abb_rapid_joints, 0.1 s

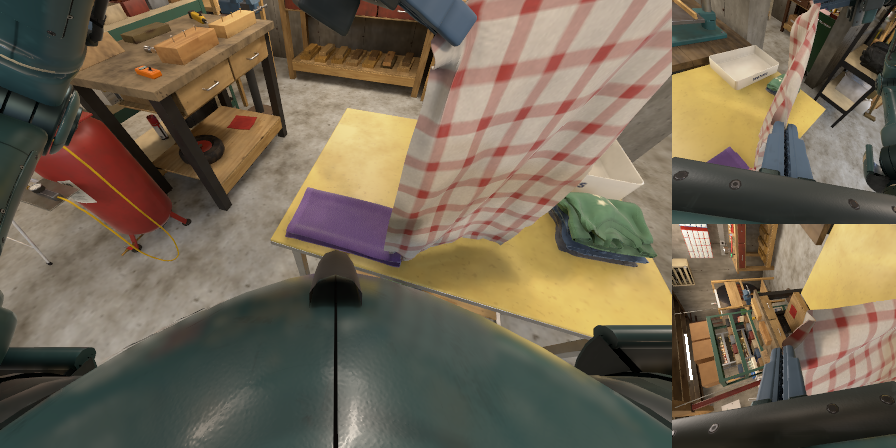R joints 109 91 -53 111 -70 77 86, 388 -375 1339, 81 38 -45, -34 -32 -88, 2. L joints 92 23 -51 120 -92 67 31, 334 -90 1271, 19 -85 -48, -96 -26 9, 3. Torso joints 406. Base. Head 0 54. Camera 102 0 1324, 58 0 -81, 0 -100 0
T_ROB_R: MoveAbsJ [108.8,91.2,-53.3,111.3,-69.9,77.2,86.4], vmax, fine, tool0;
T_ROB_R: g_MoveTo 1.9;
T_ROB_L: MoveAbsJ [92.3,22.6,-51.4,119.8,-91.8,66.5,30.7], vmax, fine, tool0;
T_ROB_L: g_MoveTo 2.9;
Set_torso [406.3];
Set_base [0.0,0.0,0.0];
Set_head [0.0,54.3];

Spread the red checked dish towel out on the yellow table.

T_ROB_R: MoveAbsJ [110.0,94.5,-50.9,115.0,-69.1,79.8,93.0], vmax, fine, tool0;
T_ROB_R: g_MoveTo 0.0;
T_ROB_L: MoveAbsJ [94.0,23.6,-52.4,120.3,-94.2,68.0,24.4], vmax, fine, tool0;
T_ROB_L: g_MoveTo 4.4;
